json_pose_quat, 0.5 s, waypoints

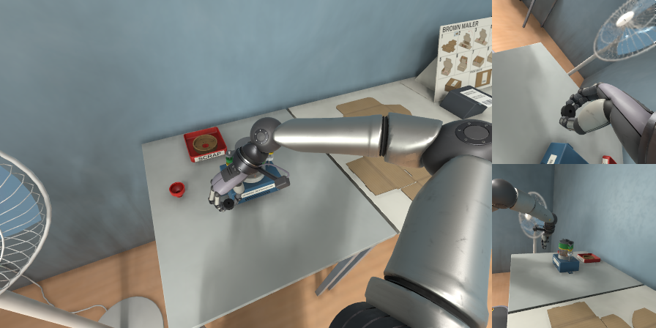R 423 -109 103, 0 -1 -100, 3 100 -1, 20, tips 13 22 104, 20 55 105, 5 55 105, -8 34 49. Base. Head -22 48. Camera 123 -32 580, 62 -26 -74, -38 -92 0
{"arm": {"position": [0.423, -0.109, 0.103], "rotation": [0.000, 0.013, 1.000, -0.003], "gripper": 0.020, "thumb": [0.013, 0.022, 0.104], "index": [0.020, 0.055, 0.105], "middle": [0.005, 0.055, 0.105], "ring": [-0.008, 0.034, 0.049]}, "base": [0.000, 0.000, 0.000], "head": [-0.390, 0.832]}

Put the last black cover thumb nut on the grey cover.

{"arm": {"position": [0.519, -0.148, 0.203], "rotation": [0.001, -0.120, 0.993, 0.001], "gripper": 0.005, "thumb": [0.014, 0.044, 0.097], "index": [0.019, 0.044, 0.102], "middle": [0.005, 0.044, 0.101], "ring": [-0.008, 0.035, 0.047]}, "head": [-0.388, 0.832]}
